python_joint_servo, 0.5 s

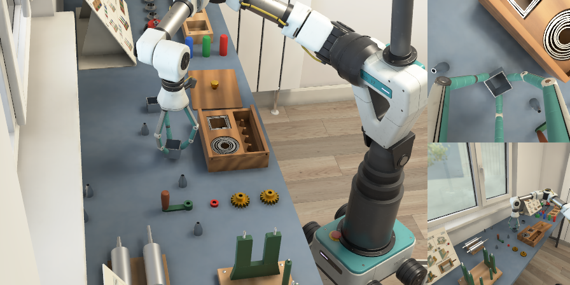R joints -44 127 54 93 -71 81 134, 591 -279 44, 0 0 -100, 20 98 0, 43, tips 0 -28 199, 21 13 199, -26 16 199. Torso joints 190. Base. Camera 1342 974 1287, -44 -62 -64, -83 56 3
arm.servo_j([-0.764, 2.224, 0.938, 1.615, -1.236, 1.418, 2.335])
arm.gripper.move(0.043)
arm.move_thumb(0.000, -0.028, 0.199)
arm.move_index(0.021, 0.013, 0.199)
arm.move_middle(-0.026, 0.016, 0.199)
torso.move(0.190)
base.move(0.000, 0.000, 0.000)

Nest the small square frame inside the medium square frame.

arm.servo_j([-0.556, 1.999, 0.990, 1.908, -1.269, 1.533, 2.281])
arm.gripper.move(0.028)
arm.move_thumb(0.000, -0.018, 0.197)
arm.move_index(0.011, 0.007, 0.196)
arm.move_middle(-0.013, 0.006, 0.196)
